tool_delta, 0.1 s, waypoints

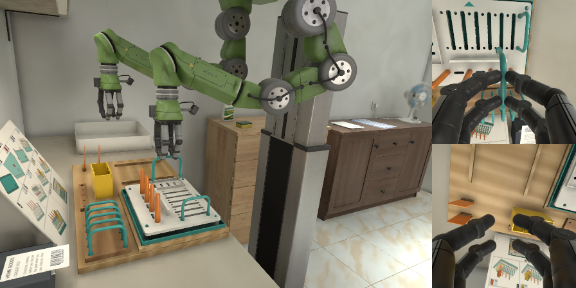R -375 223 1039, 0 100 0, 67 0 -75, 21, tips 19 -18 147, 18 19 146, -18 18 147, -18 -19 146. L -116 261 749, 5 99 -12, 44 -13 -89, 2, tips 18 8 147, 18 -10 146, -18 -9 146, -18 8 146. Base. Camera 1274, 2 28 96, 100 -7 0

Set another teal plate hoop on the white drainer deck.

R500500500500499500499i500499500m500500499r500500500 L565523555499501499498t500487494i500517492m500517492r500484493 B500500500
